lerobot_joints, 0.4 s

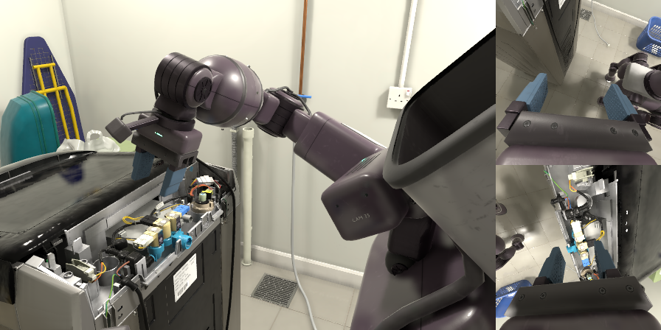R joints 148 59 -62 108 96 -98 -4, 698 -25 182, 29 14 -95, 96 -6 28, 50. L joints -30 82 86 144 133 -49 134, 501 276 64, 23 -74 -63, -97 -25 -6, 94. Torso joints 19. Camera 321 457 448, 37 -85 -37, -92 -40 1
{"right_j1.pos": 148.4, "right_j2.pos": 58.8, "right_j3.pos": -62.3, "right_j4.pos": 108.4, "right_j5.pos": 95.8, "right_j6.pos": -98.5, "right_j7.pos": -3.9, "right_grip.pos": 53, "left_j1.pos": -30.2, "left_j2.pos": 82.1, "left_j3.pos": 86.1, "left_j4.pos": 143.7, "left_j5.pos": 132.9, "left_j6.pos": -49.1, "left_j7.pos": 133.7, "left_grip.pos": 100, "t1.pos": 19.1}

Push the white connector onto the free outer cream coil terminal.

{"done": true}
